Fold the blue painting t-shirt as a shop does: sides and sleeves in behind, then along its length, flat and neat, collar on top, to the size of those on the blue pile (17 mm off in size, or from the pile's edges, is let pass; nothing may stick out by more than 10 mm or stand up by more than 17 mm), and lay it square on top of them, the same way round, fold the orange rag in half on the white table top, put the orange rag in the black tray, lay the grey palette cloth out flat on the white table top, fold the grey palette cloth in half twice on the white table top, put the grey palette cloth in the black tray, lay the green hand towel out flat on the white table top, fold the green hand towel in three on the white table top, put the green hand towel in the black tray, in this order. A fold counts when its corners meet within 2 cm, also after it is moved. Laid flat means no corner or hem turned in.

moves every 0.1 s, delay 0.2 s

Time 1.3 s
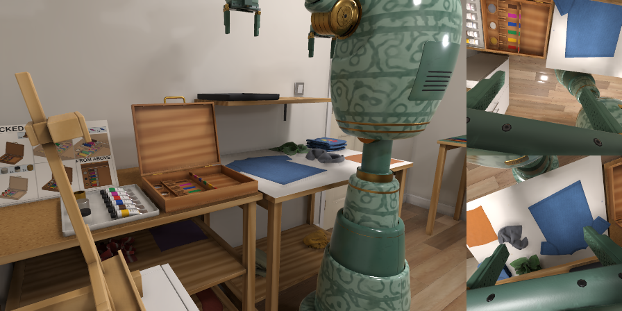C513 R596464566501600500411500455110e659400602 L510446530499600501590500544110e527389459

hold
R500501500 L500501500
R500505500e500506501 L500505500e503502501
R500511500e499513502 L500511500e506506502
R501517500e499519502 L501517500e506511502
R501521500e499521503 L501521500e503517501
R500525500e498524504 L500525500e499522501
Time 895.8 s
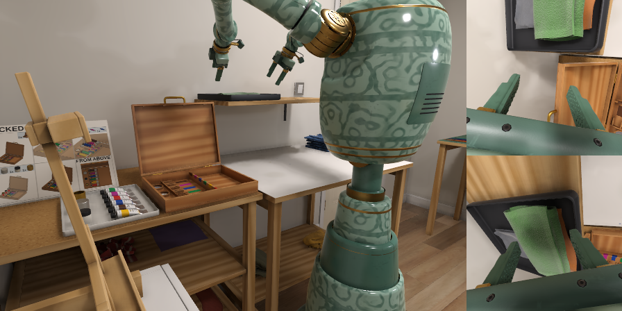C513 R549487614456585528544548424067e646432604 L483479571478567571519574436070e498419464

R493503507484495503500
R493502507484495503495
R494502507484495503500
R494502507484496503500
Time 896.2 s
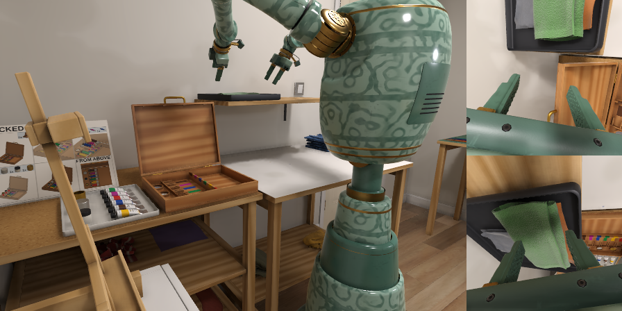C513 R546488617451587503548530418056e646441606 L483479571478567571519574436070e498419464

R494502507485496503500
R494502507486496503500
R496508504491497502500
R499514501
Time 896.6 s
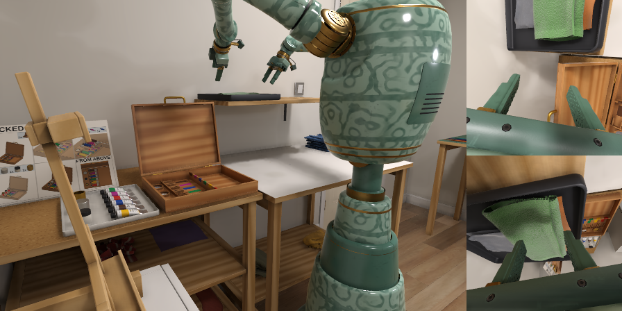C513 R544489620448583480553513416056e641448606 L483479571478567571519574436070e498419464

R501517499
R501516499
R500510500
hold
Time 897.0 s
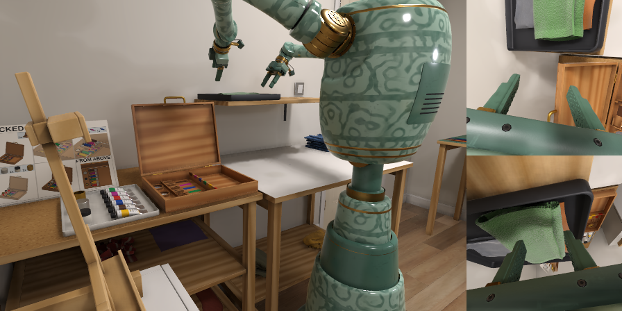C513 R543494621448581474554509417056e638453606 L483478571478567571519574436070e498419464

hold
hold
R501502499500500500494
R501505500
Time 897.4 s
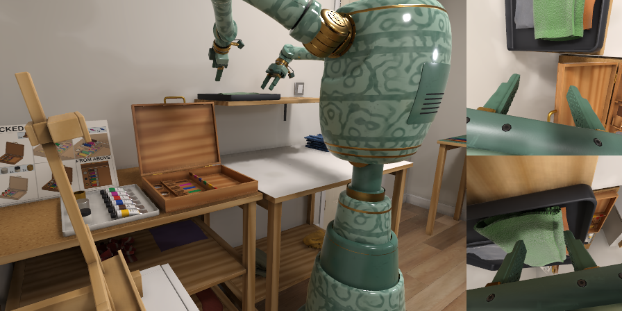C513 R543496621448581474554509416056e638455606 L483479571478567571519574436070e498419464

R501506500
R501506500
R501506499
R500505500
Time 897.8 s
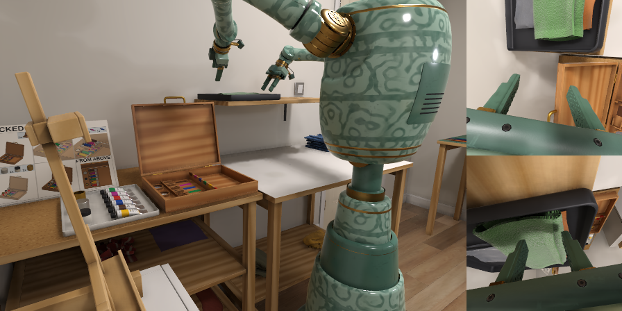C513 R543498621448581474554509417050e638456606 L483479572479567571519574436070e498419464

R500504501500500500497
R499503501
R499502501
R500502501
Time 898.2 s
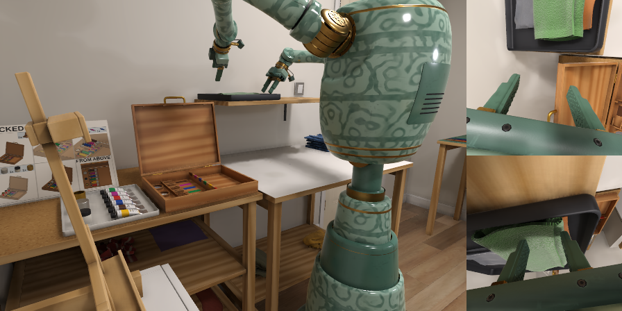C513 R543501622448581474554508416047e638457606 L483479571478567571519574436070e498419464

R500502501
R499502501
R499502501
R499502501
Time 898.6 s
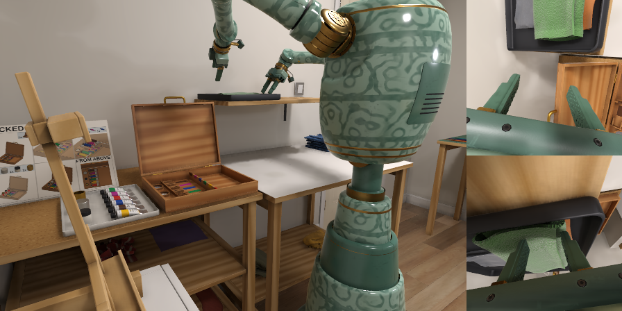C513 R542502622448581474554508416047e637458606 L483479571478567571519574436070e498419464

R499502501499500499500
R499502501
R499501502
R500501502499500500500
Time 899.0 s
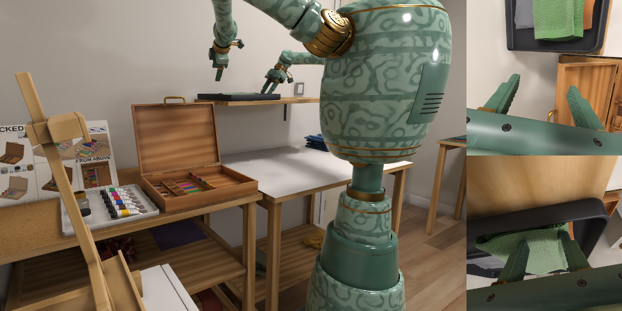C513 R542503623449582474554507416047e635459605 L483479571478567571519574436070e498419464

R500502501
R499502501
R499502502499500499500
R499502502
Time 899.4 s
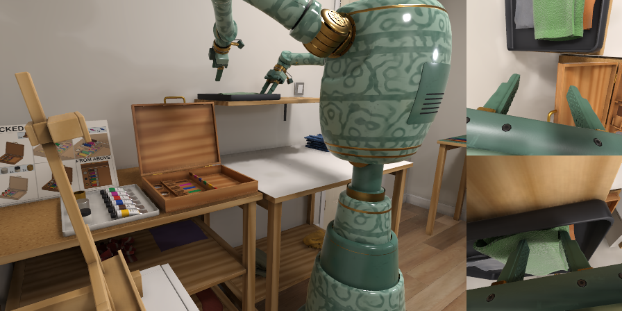C513 R542504624449581473554506416047e634459604 L483479571478567571519574436070e498419464

hold
hold
hold
R500500500500500500515
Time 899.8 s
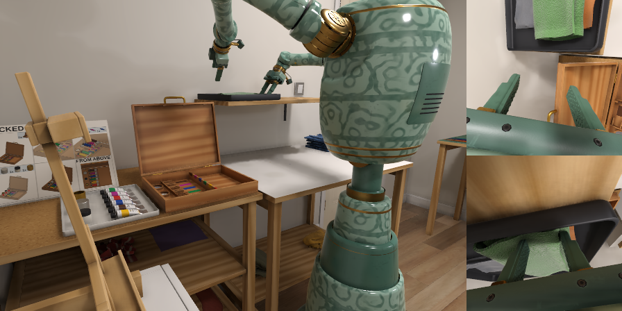C513 R541504624449581472555505416047e632460603 L483479571478567571519574436070e498419464

hold
hold
hold
hold
hold
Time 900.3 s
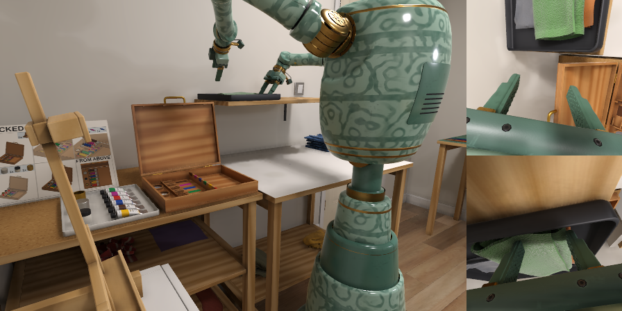C513 R541504624449581472555505416062e632460603 L483479571478567571519574436070e498419464

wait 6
R500499500498500498500
R500498500495500497500
R500498500494500496500
R500499500494500496500
R499498501495500496500
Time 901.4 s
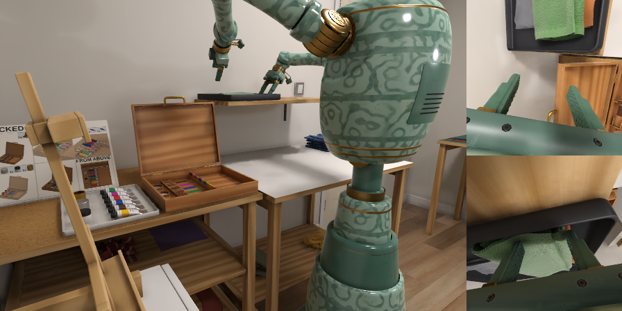C513 R541504624451581469555501416062e629459602 L483478571478567571519574436070e498419464

R501499499495500496500
R502500497496500498500
hold
hold
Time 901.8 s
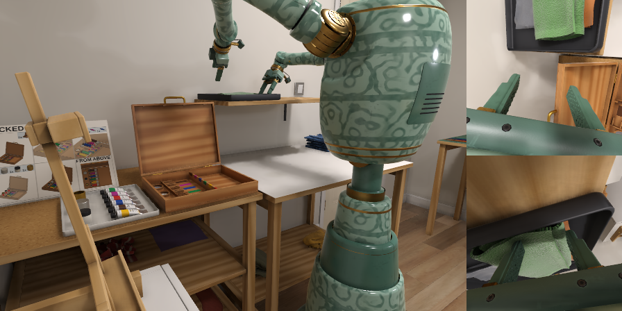C513 R541503625456581462555491417062e616458593 L483479571478567571519574436070e498419464

hold
hold
R500500500500500499497
R499501501501500500500e502502500
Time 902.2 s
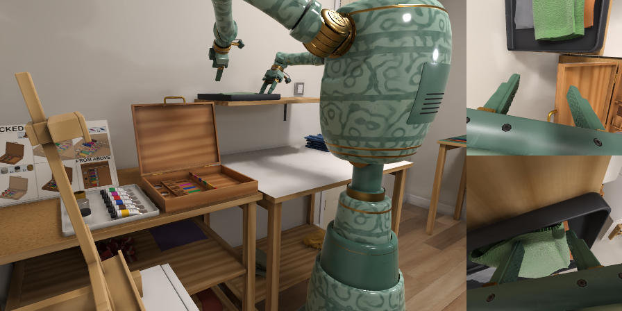C513 R541503624456581461555490417062e614458592 L483478572478567571519574436070e498419464

R499501502502500501497e508504508
R499501502502500501500
R499501502504500502497
R499502502505501503500
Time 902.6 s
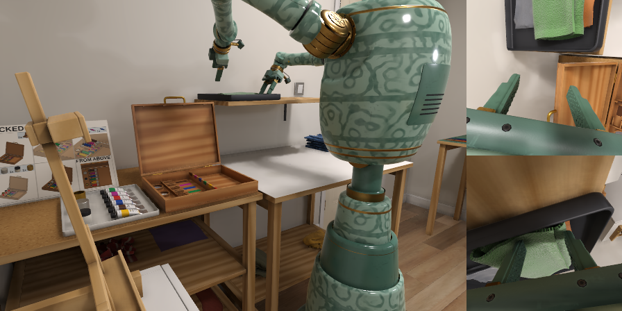C513 R541503625455581462555491417056e616459593 L483479571479567571519574436070e498419464

R500502501505500503497
R500502501505500504500
R499502501505500504497
R500502500505500503500
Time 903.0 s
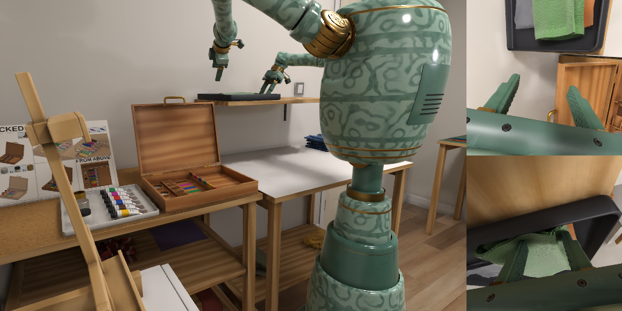C513 R540504626452582468555499416050e624461599 L483478571478567571519574436070e498419464

R500502499505500503500
R501501500504500503500
R501501500
hold
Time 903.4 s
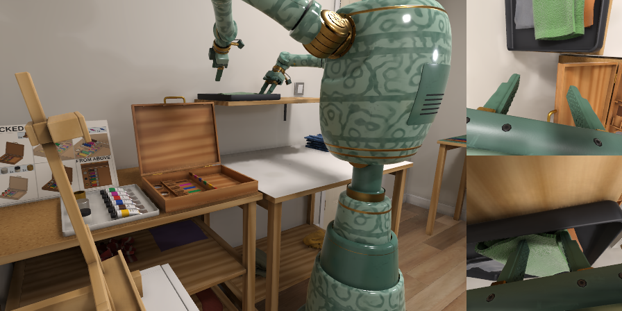C513 R540505626448581474554508416047e631462603 L483479571479567571519574436070e498419464

hold
R501501499500500499514
R501501498
R501502497499500499500
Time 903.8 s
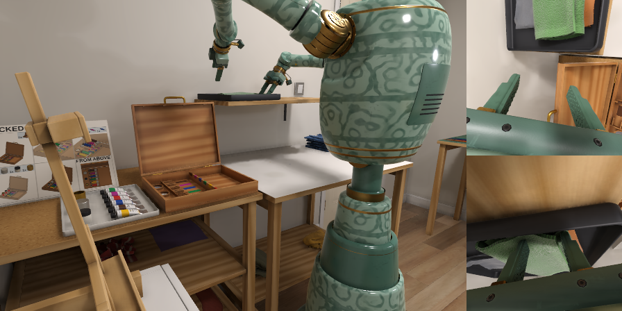C513 R540505626447581475554510417047e633462604 L483479571478567571519574436070e498419464

R502501497
R502501497
R502501498499500499500
hold
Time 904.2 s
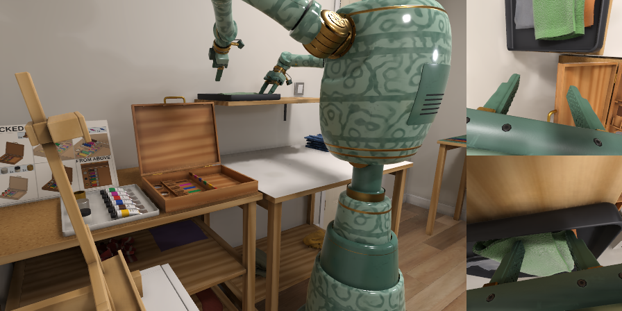C513 R541505625447581475554509416061e633462604 L483479571478567571519574436070e498419464

hold
hold
R500500499502500501500
R501500499504500503500
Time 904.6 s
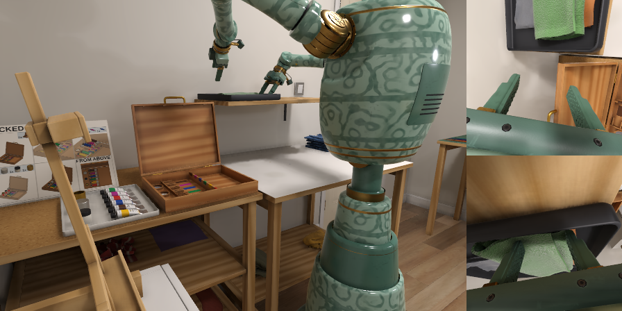C513 R541505624448581474554508416061e634462604 L483479571478567571519574436070e498419464

R501500499
hold
hold
hold
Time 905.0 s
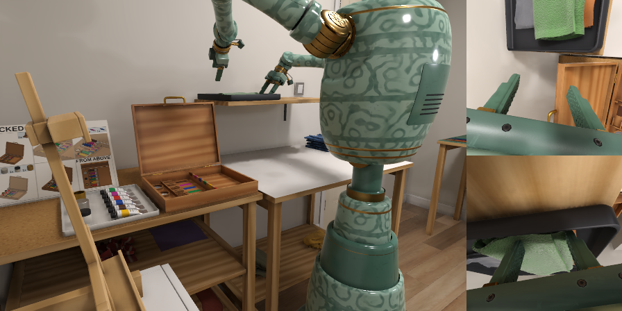C513 R541504624445581477554513417061e637463605 L483479571478567571519574436070e498419464

R500501499501499500497
R501500498
R501500498501500500497
R501501498501500501500
R501501498501500501497
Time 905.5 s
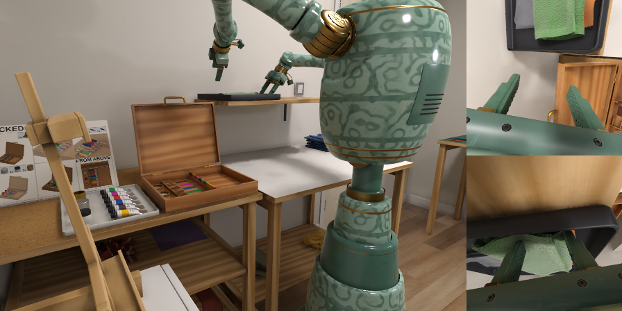C513 R541504624445581478554514417055e637463605 L483479571478567571519574436070e498419464

R502501497501500501500
R502500497501500501497
R501501498501500500500
R501501498501500500497
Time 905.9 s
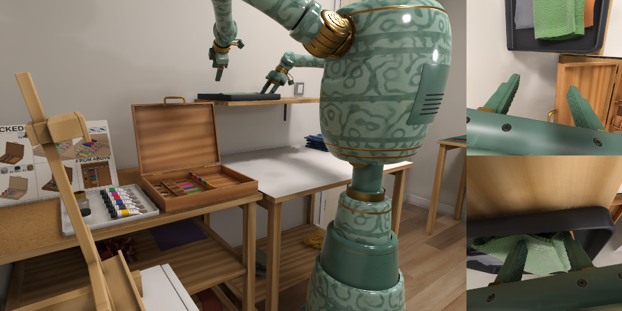C513 R542504623444580479554516417049e639463606 L483479571479567571519574436070e498419464

R501500498502500501500
R501501499501500501497
hold
hold
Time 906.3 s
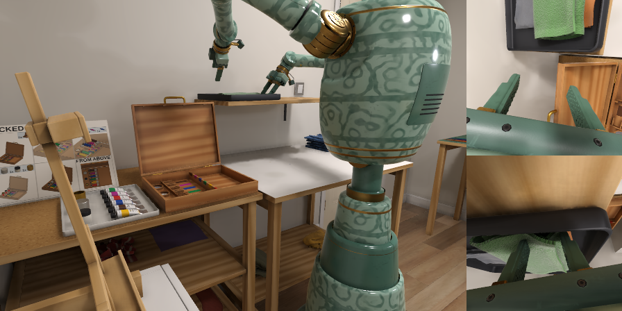C513 R542504622443580481553518418043e641463607 L483479571479567571519574436070e498419464

hold
R500501500497500497500
R500502500494500495500
hold
hold
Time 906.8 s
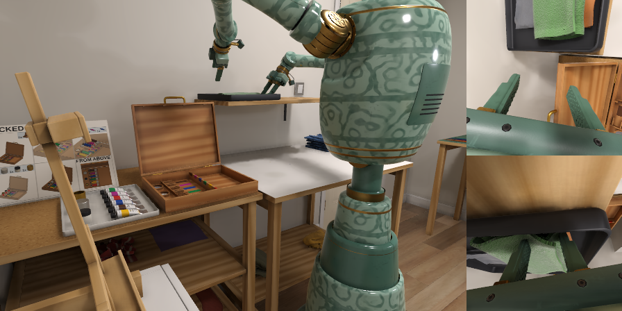C513 R542505622444580479554516417043e640463607 L483478571478567571519574436070e498419464

hold
R500501501499500499524
R499501502
R498501503499500499500
